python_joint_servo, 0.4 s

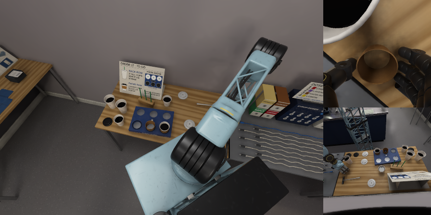R joints 69 75 0 95 3 10 -76, 290 -575 42, 1 0 -100, 100 9 1, 76, tips 0 -51 176, 30 48 178, 0 49 178, -30 48 178. Torso joints 839. Base. Camera 0 169 1176, 47 -26 -84, -49 -87 0
arm.servo_j([1.199, 1.312, 0.005, 1.652, 0.044, 0.172, -1.333])
arm.gripper.move(0.076)
arm.move_thumb(0.000, -0.051, 0.176)
arm.move_index(0.030, 0.048, 0.178)
arm.move_middle(0.000, 0.049, 0.178)
arm.move_ring(-0.030, 0.048, 0.178)
torso.move(0.839)
base.move(0.000, 0.000, 0.000)

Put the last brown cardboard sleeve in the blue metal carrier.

arm.servo_j([1.200, 1.311, 0.005, 1.654, 0.044, 0.168, -1.333])
arm.gripper.move(0.058)
arm.move_thumb(0.000, -0.047, 0.176)
arm.move_index(0.030, 0.045, 0.178)
arm.move_middle(0.000, 0.046, 0.178)
arm.move_ring(-0.030, 0.045, 0.178)
